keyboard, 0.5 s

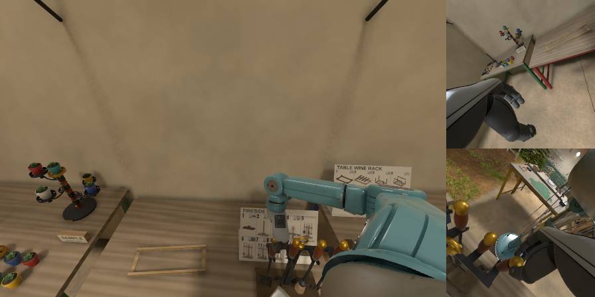R 190 630 376, 0 98 19, -1 19 -98, 20, tips 15 29 124, 22 64 125, 4 64 126. L -373 723 -299, 0 100 0, 65 0 -76, 49, tips 15 -15 124, 21 -79 126, 4 -79 125. Base. Head -41 33. Camera 1706, 0 54 84, 100 0 0

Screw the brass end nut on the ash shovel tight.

R> a3 s1 e55 x15 thumb 1 3 -1 index 0 -2 -1 middle 1 -1 -1
